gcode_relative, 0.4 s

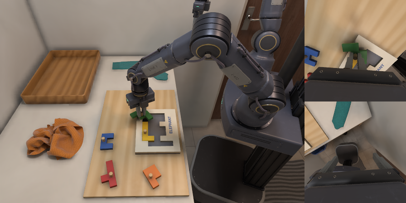R 396 -205 295, 0 0 -100, 0 -100 0, 110. L 504 277 68, 0 -1 -100, -67 -74 0, 12. Base. Camera 236 825 735, 26 -67 -70, -93 -37 0

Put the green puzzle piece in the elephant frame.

T2 G91 G1 X-39.8 Y10.9 Z-3.0 A0.0 B-0.2 C-26.6 S0.3
